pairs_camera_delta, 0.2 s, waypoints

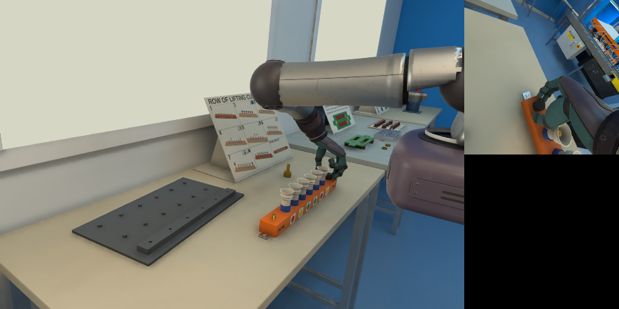R 315 63 1106, -7 96 28, 99 4 11, 32, tips 15 23 125, 24 71 125, 7 70 125, -10 40 66, -21 39 59. Base. Camera 418, 6 -95 -29

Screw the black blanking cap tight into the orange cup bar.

position x=+2 y=-1 z=-2 rotation rx=+2.1 ry=-27.5 rz=-8.8 grip=-6 thumb thumb_x=+0 thumb_y=+6 thumb_z=+0 index index_x=+0 index_y=-4 index_z=+0 middle middle_x=+0 middle_y=-5 middle_z=+0 ring ring_x=+0 ring_y=+0 ring_z=+0 little little_x=+0 little_y=+0 little_z=+0 | base forward=+0 left=+0 turn_left=+0.0
